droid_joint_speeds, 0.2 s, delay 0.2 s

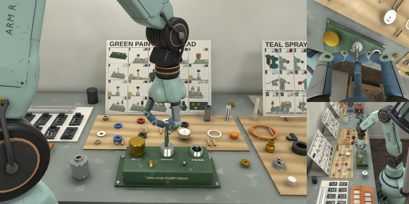R joints 45 8 125 6 41 46, 252 -267 129, 0 -3 -100, -9 -100 3, 7, tips 0 -14 132, 8 5 132, -9 5 132. Torso joints 280. Base. Camera -334 -247 501, 89 3 -45, 3 -100 0

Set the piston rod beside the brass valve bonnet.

[-0.01, -0.02, -0.02, -0.01, 0.04, 0.07, 0.90, 0.000, -0.023, -0.003, 0.026, 0.011, 0.002, -0.026, 0.011, 0.001, 0.000, 0.000, 0.000, 0.00]
